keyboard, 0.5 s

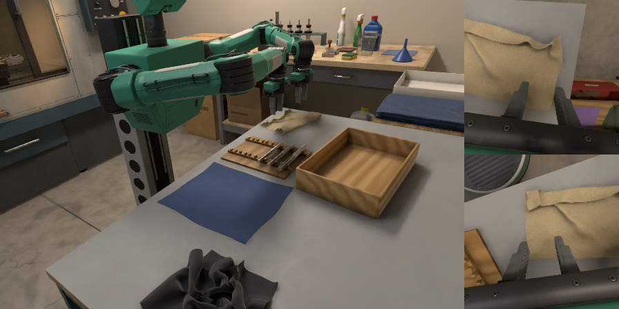R 153 433 1157, 0 100 -1, 67 1 74, 38. L 276 434 1278, 1 100 -1, 68 0 73, 38. Base. Camera 514, -3 48 88, 100 6 0

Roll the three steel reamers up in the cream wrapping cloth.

R> d11 r5 s11 L> d10 r6 s11
